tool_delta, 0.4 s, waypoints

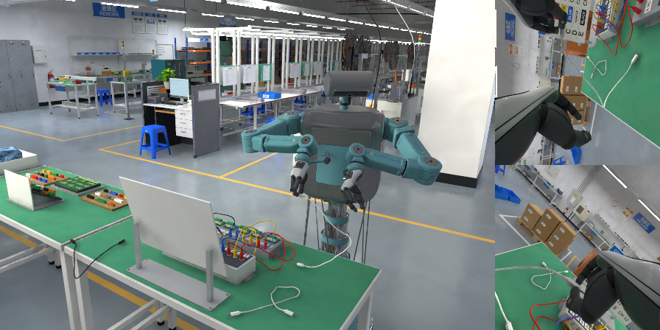R 192 539 1393, -9 98 -18, -48 -20 -86, 0, tips 19 36 106, 18 57 107, 6 45 62. L 418 568 1368, 37 82 -44, 76 0 65, 15, tips 15 -26 125, 15 -67 125, 6 -44 75. Base. Camera 832, 0 28 96, 100 -1 0

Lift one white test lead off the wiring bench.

R530521407489502489499t501517490i504484490m500500500 L500500500500500500501t500500500i500500500m500500500 B500500500
